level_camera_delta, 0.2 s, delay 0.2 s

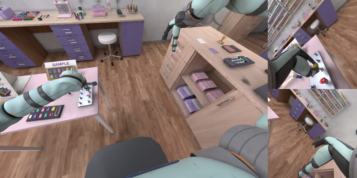R 163 205 395, 0 100 0, -23 0 97, 81, tips 13 -10 103, 18 89 104, 3 90 105. L -273 465 322, 0 100 0, 43 0 -90, 6, tips 13 -26 104, 13 -52 105, 6 -37 58. Base. Camera 528, 3 82 57, 100 -4 0

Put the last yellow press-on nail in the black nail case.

R500500500 L440487463500544499494t500497499i501504499m500500501 B500500500
